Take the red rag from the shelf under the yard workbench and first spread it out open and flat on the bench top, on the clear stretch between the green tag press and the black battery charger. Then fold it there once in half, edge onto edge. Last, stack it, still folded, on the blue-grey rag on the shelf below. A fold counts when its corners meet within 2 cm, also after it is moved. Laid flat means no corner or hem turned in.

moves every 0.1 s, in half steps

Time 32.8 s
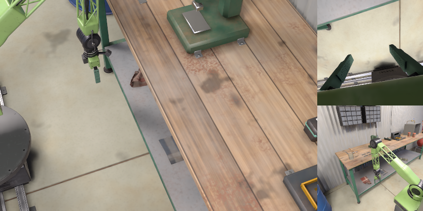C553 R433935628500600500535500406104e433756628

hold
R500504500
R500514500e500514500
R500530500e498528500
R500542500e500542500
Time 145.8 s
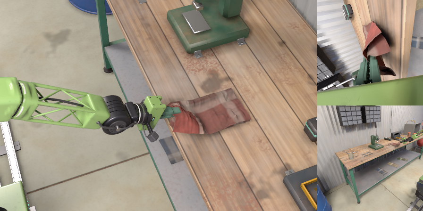C553 R529800472585541533462591485003e384713415

R509410504503500492500
R504404503506500487500
R498398500507500481500
R492392497508500477500
R487390496508500477500
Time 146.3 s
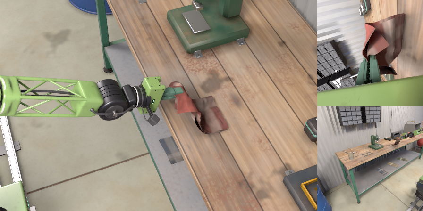C553 R530777472589531535472595489003e374712411

R485392495508500477500
R485402493508500479500
R487416494507500481500
R491438496507500485500
R494464499504500491500
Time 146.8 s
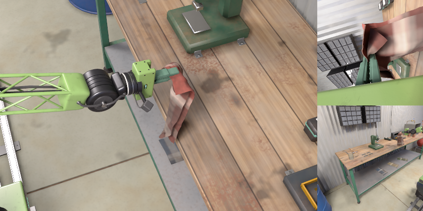C553 R526750471593511536490599496003e364712407

R498482500
hold
hold
hold
hold
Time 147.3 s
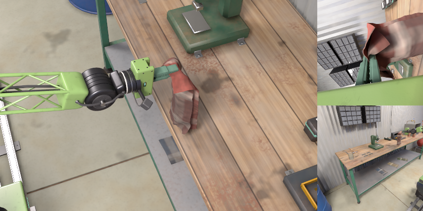C553 R526748470593509536492600497003e363712407

hold
hold
hold
hold
hold
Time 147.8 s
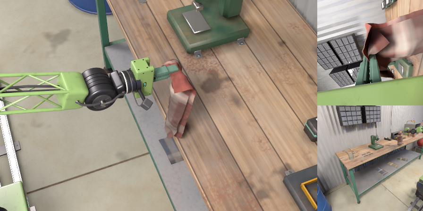C553 R526748470593509536492600497003e363712407

hold
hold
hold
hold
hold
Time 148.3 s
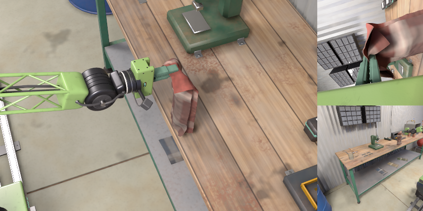C553 R526748470593509536492600497003e363712407

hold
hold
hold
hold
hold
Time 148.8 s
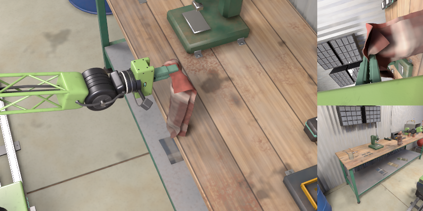C553 R526748470593509536492600497003e363712407

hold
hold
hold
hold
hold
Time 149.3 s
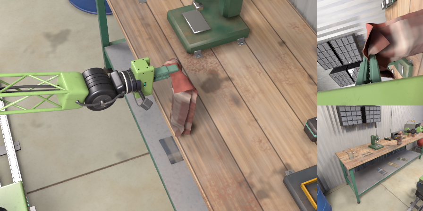C553 R526748470593509536492600497003e363712407

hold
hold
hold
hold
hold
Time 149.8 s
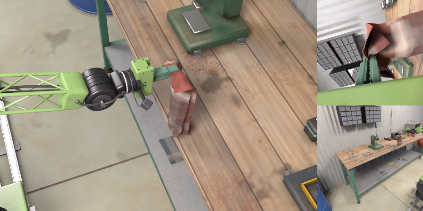C553 R526748470593509536492600497003e363712407

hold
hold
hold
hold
B500500501
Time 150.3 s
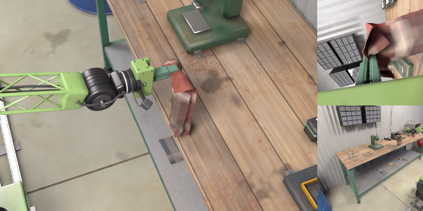C553 R526748470593509536492600497003e363712407

B500495507
B501487517
B501476530
B499466543
B498457554
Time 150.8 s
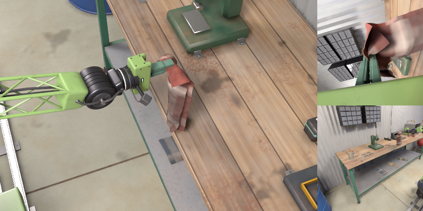C553 R523748476590509543492600496003e366712400

B497450562
B494444569
B491440575
B487438578
B483438578
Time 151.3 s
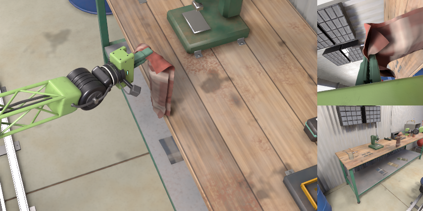C553 R504748490574509567494600494003e375712375

B480440577
B478445574
B477451568
B477459560
B479466550
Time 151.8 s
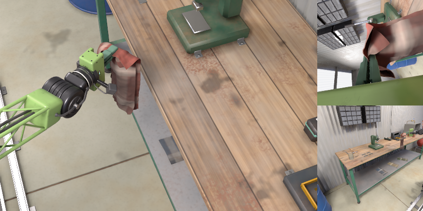C553 R480748493556509582495600493003e382712349

B483474540
B488483528
B494493515
hold
hold
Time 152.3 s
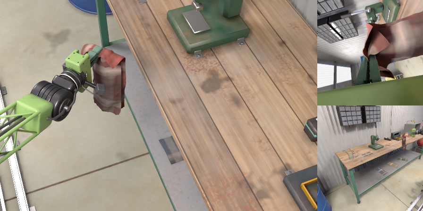C553 R469748494548509587496600492003e384712341

hold
hold
hold
hold
hold
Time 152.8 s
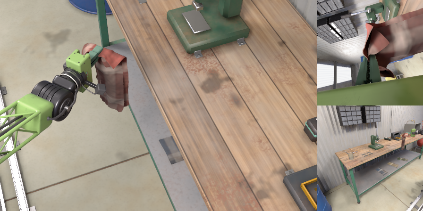C553 R469748493548509587496600493003e384712341

hold
hold
hold
R502514500498502502500
R502534500497504504500
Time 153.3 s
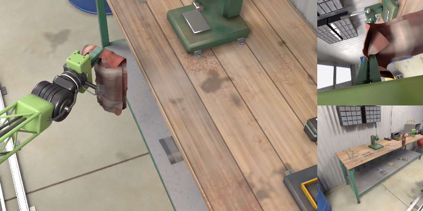C553 R469750493549510587495600492003e384712341

R506562499495508507500
R509588497490512510500
R510608500487516514500
R510618500487518514500
R509622497485518516500
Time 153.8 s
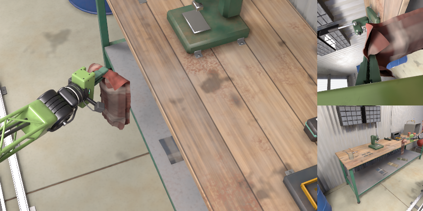C553 R471776493558523578483597484003e388712348

R509620497485518516500
R509620497487518516500
R511622498487518516500
R511622496487516516500
R509622497485516516500
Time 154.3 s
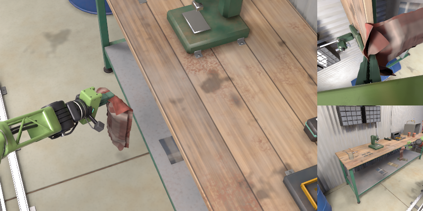C553 R473808492564540565466591477003e395714364

R507620495485518516500
R507620497487518514500
R507620495487518514500
R507620497487518516500
R507618497487516516500
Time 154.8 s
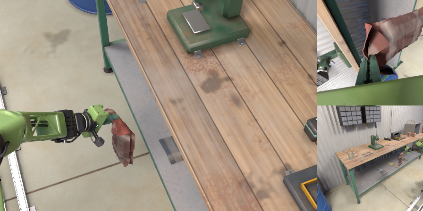C553 R475840492567556548450583473003e402719386

R507620497485516516500
R506620499485518516500
R509618506485518516500
R514616515487520518500
R520612524487518516500
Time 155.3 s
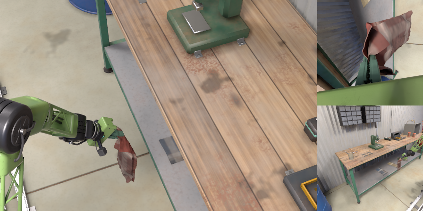C553 R478872493564571529434571473003e412730412

R526604539490512510500
R531594552495506507500
R537582565
R542574574
R542564583
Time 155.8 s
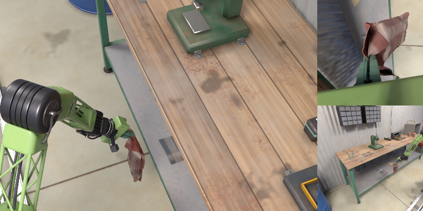C553 R486893507562575523430566473003e424747437

R545558587
R547554588
R547554588
R544548583
R540542574
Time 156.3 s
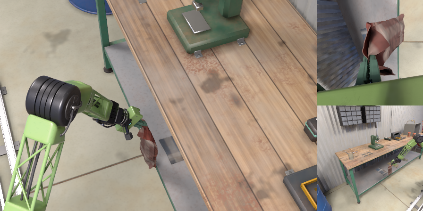C553 R499909532562575523430566473003e433765455

R529530556
R518518536
R509506516
hold
hold
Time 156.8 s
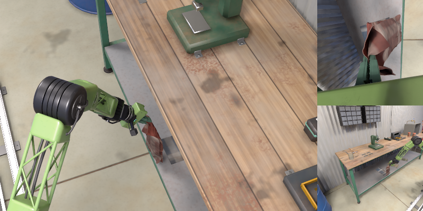C553 R503913538562574524430567473003e436772461

hold
hold
hold
hold
hold
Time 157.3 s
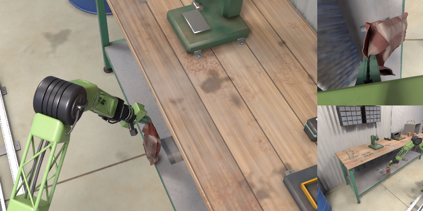C553 R503913538562574524430567473003e436772461

hold
hold
hold
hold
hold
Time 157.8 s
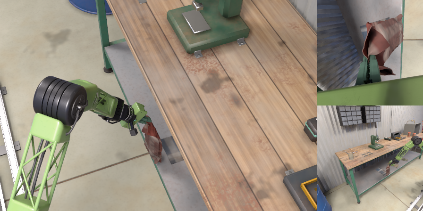C553 R503913538562574524430567473003e436772461

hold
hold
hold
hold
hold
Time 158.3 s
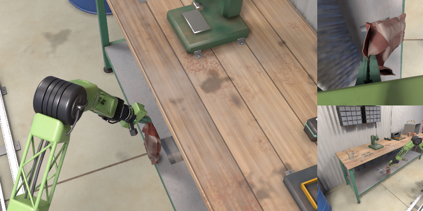C553 R503913538562574524430567473003e436772461

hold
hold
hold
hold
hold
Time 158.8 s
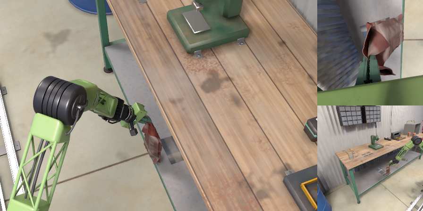C553 R503913538562574524430567473003e436772461

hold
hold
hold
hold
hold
R508510503
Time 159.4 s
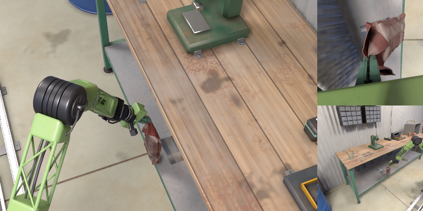C553 R503913538562574524431567473003e436772461

R517522507
R527538511
R534544514
R542546516
R548538517500500498500
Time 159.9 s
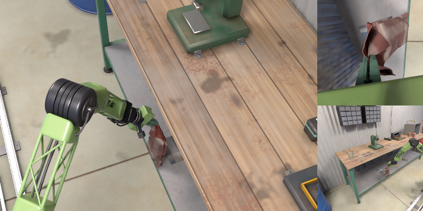C553 R512923542562574524430567473003e443781466

R553526520
R557520522503500496500
R559516523
R559520523
R559522523501500496500
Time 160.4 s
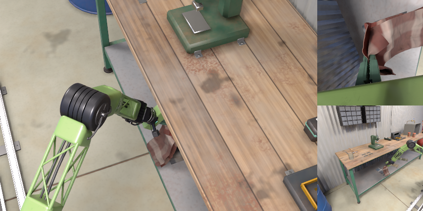C553 R527929548564573524432568474003e452791469

R557528522
R559538523
R559546521502500498500
R557554522503500496500
R557556522
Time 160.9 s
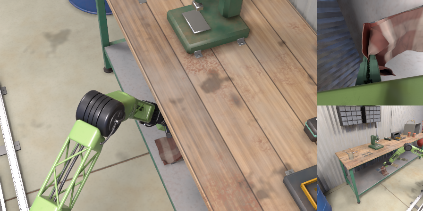C553 R542941554566571525433570475003e462805473

R557560520
R557558520500500498500
R555558522503500496500
R553558522
R549556519
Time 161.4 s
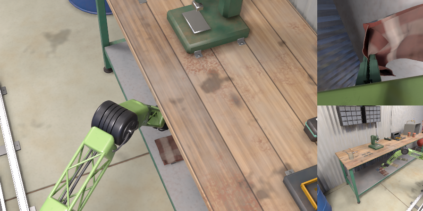C553 R557956559567570525435572475003e472825477

R546552516500498498500
R542550516
R538548515500500498500
R538550515
R538550515502500498500
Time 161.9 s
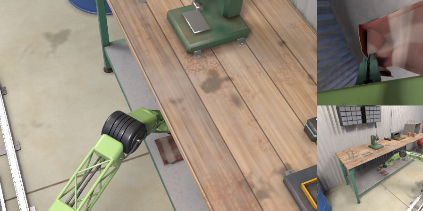C553 R568970563568569525435572475003e478843479

R536548513
R532542512
R528534511500500498500
R523530510
R519524507
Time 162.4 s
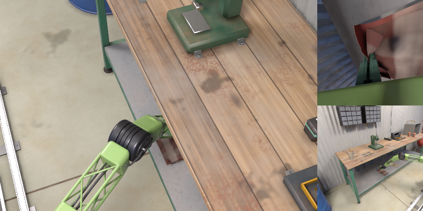C553 R576980566568568526436573476003e483858480

R517520507
R509510504
hold
hold
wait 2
R502500500
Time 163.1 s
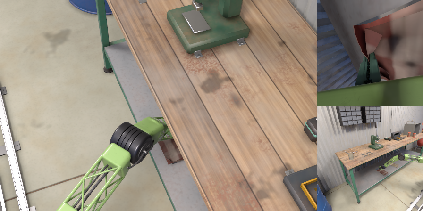C553 R577982567568568526436573476003e484862480

hold
hold
hold
hold
R508492501500500500519
R513484504500500500537
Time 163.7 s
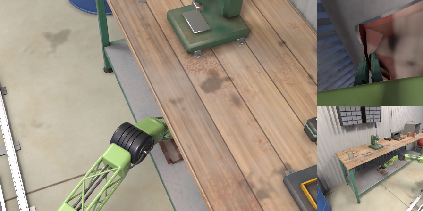C553 R579981567568568526436573476013e484862480

R513478504
R511480504
R508486503
hold
R509500504
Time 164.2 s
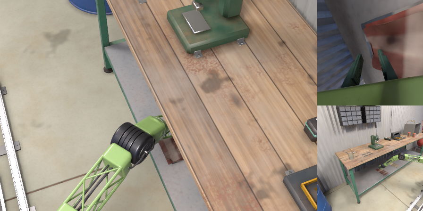C553 R581977568568568526436573476040e485861479

R521500508
R532504512
R538500515
R538496515
R528488511500500498500
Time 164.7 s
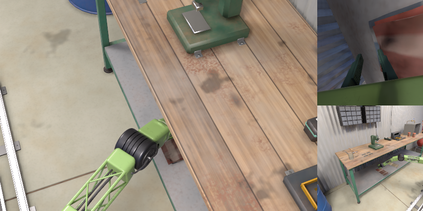C553 R589977571568568526436573476040e488870478

R504470503503500496500
R477452492503500494500
R460442487503500494500
R451450481501500496512
R439448477
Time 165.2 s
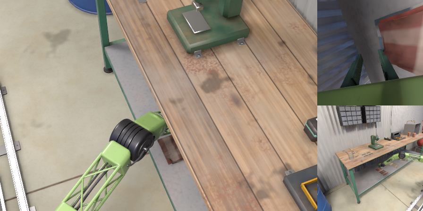C553 R581965568571565527439576477046e484854478

R428446473497500504524
R420446470497500508500
R415448467497500508517
R411448466497500508500
R411446466496502509518
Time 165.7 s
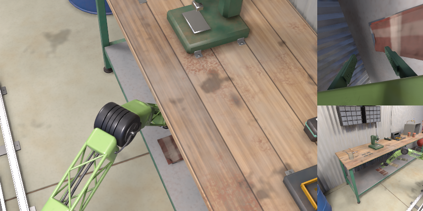C553 R562952561568568527436573476078e474826476

R413448466496502509500
R413448466497500508515
R418452467497500508500
R428456471497500508506
R447470480
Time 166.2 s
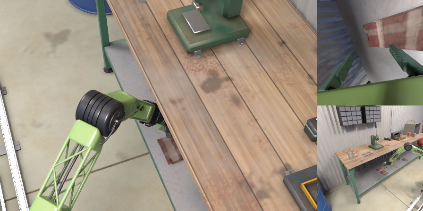C553 R538938552563573525431568474104e462804472

R468480488497502504500
R485494493
hold
hold
hold
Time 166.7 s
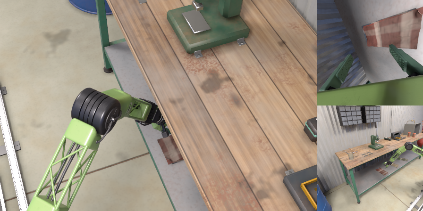C553 R536936551563574524430567474104e459800471

R501512496500500500492
R498526489500500500473
R497546483
R496556477500500500467
R497568473
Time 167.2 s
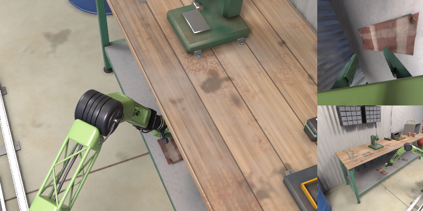C553 R535946547563574524430567474061e461804473

R497568473500500500471
R497568473
R495566471500500500469
R495568473
R494566475500502500477
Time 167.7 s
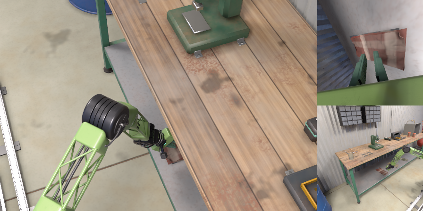C553 R534962540563574524430567474020e465815476

R494564477
R495556481
R497548485
R495542491
R493534493
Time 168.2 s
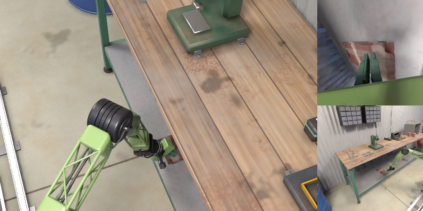C553 R533978535563574523430567474006e468825479

R490530490
R486518485
R485512483
R483508481
R483508483
